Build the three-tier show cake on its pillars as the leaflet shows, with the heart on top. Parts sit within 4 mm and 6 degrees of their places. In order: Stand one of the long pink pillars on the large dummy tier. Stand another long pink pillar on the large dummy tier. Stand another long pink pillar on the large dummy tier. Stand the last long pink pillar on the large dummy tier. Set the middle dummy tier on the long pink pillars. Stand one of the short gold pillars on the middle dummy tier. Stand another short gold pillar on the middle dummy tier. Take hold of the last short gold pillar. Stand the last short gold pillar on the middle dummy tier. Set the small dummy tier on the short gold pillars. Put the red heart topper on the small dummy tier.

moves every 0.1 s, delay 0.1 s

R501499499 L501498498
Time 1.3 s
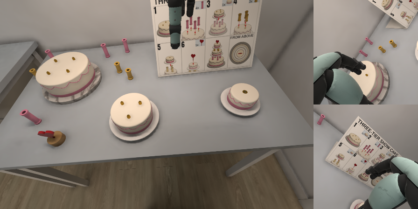C553 R507528310500600500524500597081t513490603i518589604m503590605e571487257 L411535304500600500476500403080t513510603i518411604m503410605e365538240 E515534

E491494
E470481
R501498498 E448468
E442464
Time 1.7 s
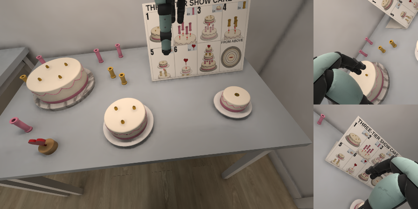C551 R502529310500600500517500599081t513490603i518589604m503590605e569487261 L406536297500600500482500402080t513510603i518411604m503410605e364538231 E511532

L501498499 E457473
hold
hold
hold
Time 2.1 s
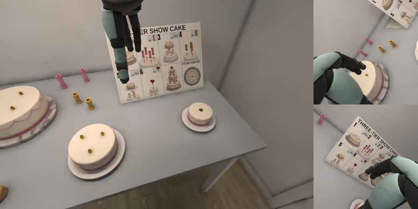C545 R488530307500600500500500600081t513490603i518589604m503590605e562489270 L396538279500600500499500400080t513510603i518411604m503410605e366540207 E500525

hold
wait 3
R500499498499500501500
R499502497497501504500
R497505495495502507500e502503503
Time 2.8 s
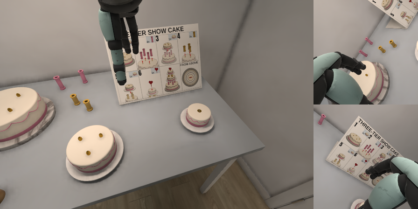C545 R487531307499600498500502600081t513490603i518589604m503590605e562489271 L396538278500600500500500400080t513510603i518411604m503410605e366540206 E500525

R494507493491503511500e504503502
R491508490487505515500e506505505
R488510487483508519500e509508507
R486509484479511523500e510509507
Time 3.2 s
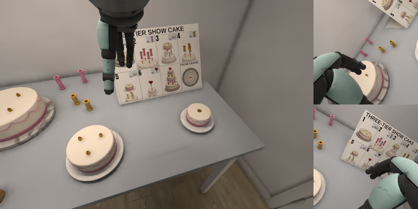C545 R483535303480596483505518598081t513490603i518589604m503590605e565491272 L396538279500600500500500400080t513510603i518411604m503410605e366540206 E500525

R484506482475514526500e512510507
R481500481470518529500e514511508
R480493482464522531500e515513509
R481485487458526532500e517515508
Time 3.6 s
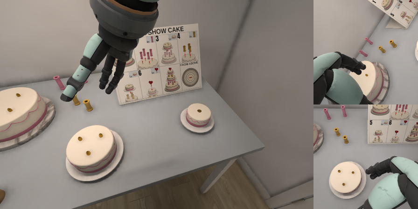C545 R473536295438567459511559580081t513490603i518589604m503590605e570494274 L396538279500600500500500400080t513510603i518411604m503410605e366540206 E500525

R484477496453531533500e518516508
R488472506448535532500e520517507
R495469518442538531500e520517506
R504472532438540531500e521519506
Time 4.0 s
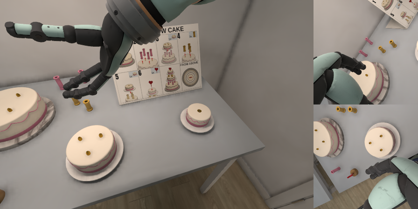C545 R465523296403499477495599514081t513490603i518589604m503590605e578500277 L396538278500600500500500400080t513510603i518411604m503410605e366540206 E500525

R514477545435541530500e521519505
R525488554432541529500e521519503
R534503558430542528500
R543519558431542527500
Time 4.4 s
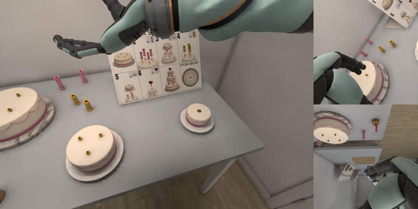C545 R473516319422474557440559445081t513490603i518589604m503590605e587507278 L396538278500600500500500400080t513510603i518411604m503410605e366540206 E500525

R549532552433541526500
R554544542436541525500
R555552529440541523500
R554556517444540521500
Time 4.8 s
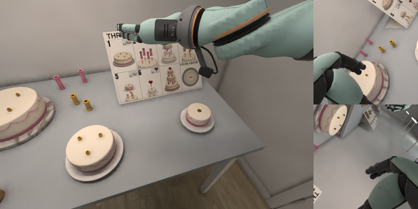C545 R496534342473535590404480479081t513490603i518589604m503590605e596514277 L396538278500600500500500400080t513510603i518411604m503410605e366540206 E500525

R551556505449539518500
R546553495454536515500e512510496
R541548487460533512500e510511497
R536541482466530508500e509507496
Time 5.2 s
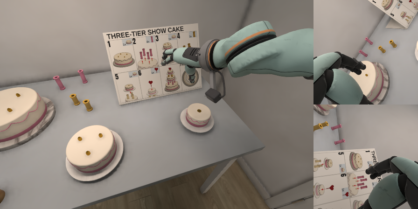C545 R518561342498587549422468554081t513490603i518589604m503590605e602520275 L396538278500600500500500400080t513510603i518411604m503410605e366540206 E500525

R530534480470526506500e506508498
R523526481476521504500e505506498
R517520484482516502500e503503499
R512512488487511501500e502504500
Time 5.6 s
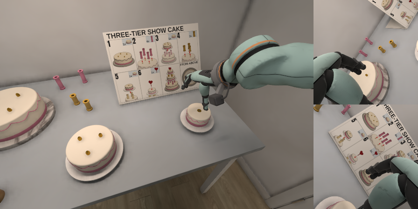C545 R530575333500600510450492586081t513490603i518589604m503590605e606522273 L396538278500600500500500400080t513510603i518411604m503410605e366540206 E500525

R507505492493506500500
R503502496497503500500
hold
hold
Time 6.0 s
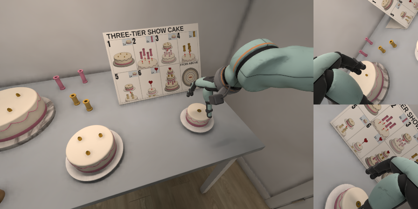C545 R532578330500600500458500591081t513490603i518589604m503590605e607523273 L396538278500600500500500400080t513510603i518411604m503410605e366540206 E500525

R501498499
hold
L501499499
L501501500500501499500
L502504502500502498500
L503508504500503497500e499508507
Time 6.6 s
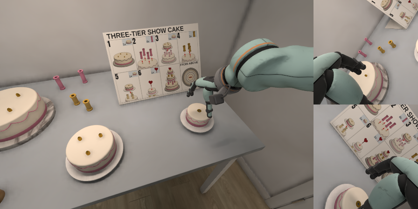C545 R532578330500600500458500591081t513490603i518589604m503590605e607523273 L396539279501600500499500400080t513510603i518411604m503410605e366540206 E500525

L504511505500505497500e498514509
L506514508500507496500e498515509
L509516510500508494500e498518511
L512518512500509493500e498520514
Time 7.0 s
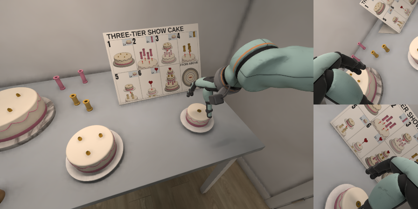C545 R532578330500600500458500591081t513490603i518589604m503590605e607523273 L398545282507600499490500401080t513510603i518411604m503410605e365546208 E500525

Re499501502 L517521515500511493500e500521518
L523522518501514493500e501522523
L529521520501516493500e502522528
L536520521501517493500e504521533
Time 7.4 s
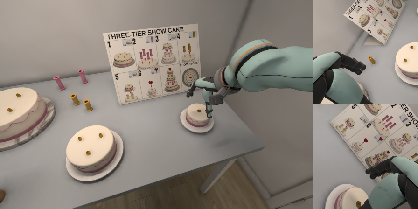C545 R532578330500600500458500591081t513490603i518589604m503590605e607523273 L407555290517598496471502404080t513510603i518411604m503410605e365555216 E500525

L543519520502519493500e506520535
L549517519503521493500e509519539
L554514517504522494500e512515543
L559512514504523496500
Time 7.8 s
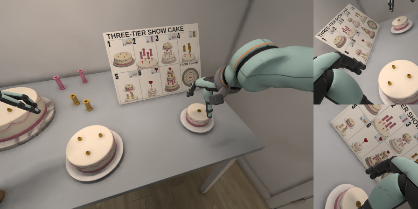C545 R532578330500600500458500591081t513490603i518589604m503590605e607523273 L426564299525597492445508417080t513510603i518411604m503410605e368563231 E500525

L562510510505524498500
L562507505506524499500e520501546
L561506500506524500500e521495543
L557506496506523501500e522490541
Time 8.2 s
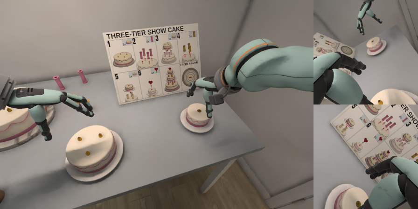C545 R532578330500600500458500591081t513490603i518589604m503590605e607523273 L453569303523597490419513443080t513510603i518411604m503410605e374565250 E500525

L552507493506521503500e522487538
L547507490506520504500e522484534
L540507489506518505500e521481528
L533507488505516505500e519481523
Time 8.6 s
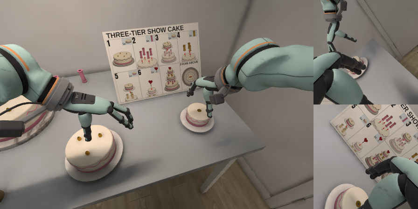C545 R532578330500600500458500591081t513490603i518589604m503590605e607523272 L474572300514599492404511473080t513510603i518411604m503410605e384558267 E500525

L526507489505514505500e518481519
L520507491505511505500e516483516
L515506493504509504500e513485512
L511505494503507504500e510487509
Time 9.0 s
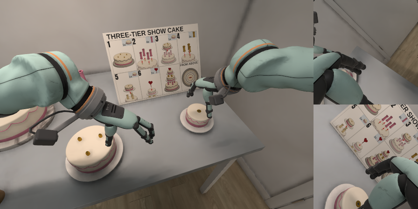C545 R532578330500600500458500591081t513490603i518589604m503590605e607523273 L485577296504600497400504493080t513510603i518411604m503410605e391549276 E500525

L507502495502505503500e508491506
L503501496502503501500e504497503
L501499498501501500500
hold
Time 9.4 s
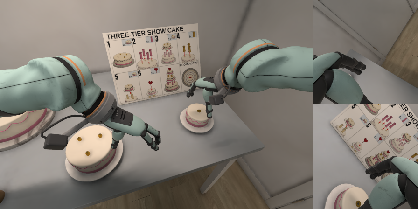C545 R532578330500600500458500591081t513490603i518589604m503590605e607523273 L487578295500600500400500500080t513510603i518411604m503410605e394544278 E500525

hold
L500499499
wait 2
L500498499
L500497498
hold
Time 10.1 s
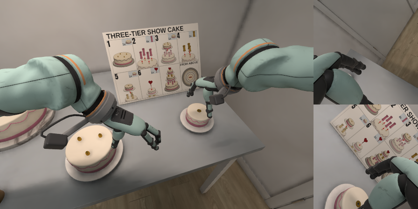C545 R532578330500600500458500591081t513490603i518589604m503590605e607523272 L487578295500600500400500500080t513510603i518411604m503410605e395544278 E500525

hold
hold
B501501502
B504508508
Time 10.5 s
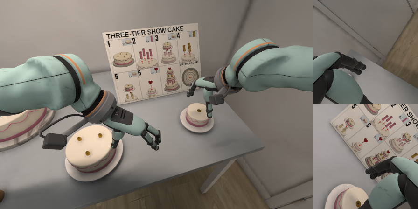C545 R532578330500600500458500591081t513490603i518589604m503590605e607523272 L487578295500600500400500500080t513510603i518411604m503410605e395544278 E500525

B508517518
B512527529
B516537539
B520545547
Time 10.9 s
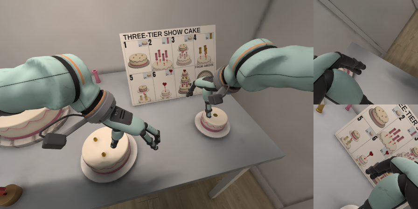C545 R531578330500600500458500591081t513490603i518589604m503590605e608523271 L487578295500600500400500500080t513510603i518411604m503410605e396544279 E500525

B522551554
B524556559
B525559562
B525560564
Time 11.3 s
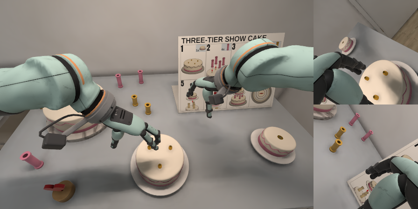C545 R532578330500600500458500591081t513490603i518589604m503590605e611523268 L487578295500600500400500500080t513510603i518411604m503410605e399544279 E500525

B524559563
B523556560
B522552556
B520546549
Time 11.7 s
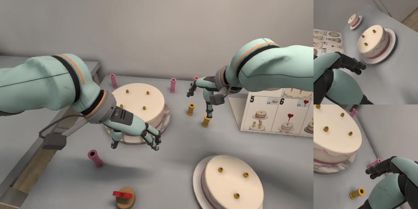C545 R533578329500600500458500591081t513490603i518589604m503590605e612523268 L488578294500600500400500500080t513510603i518411604m503410605e400544279 E500525

B517538540
B513529531
B509519521
B504509510
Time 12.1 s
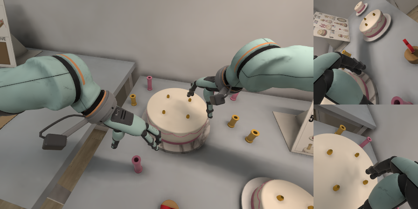C545 R533578329500600500458501591081t513490603i518589604m503590605e610523270 L488578294501600500400501500080t513510603i518411604m503410605e398544278 E500525

hold
hold
hold
hold
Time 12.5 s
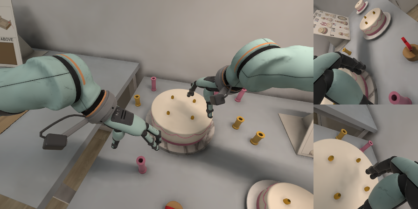C545 R532578330500600500458500591081t513490603i518589604m503590605e607523273 L487578295500600500400500500080t513510603i518411604m503410605e394544279 E500525

hold
hold
hold
Rt500501500i500499500m500499500 Lt500499500i500501500m500501500
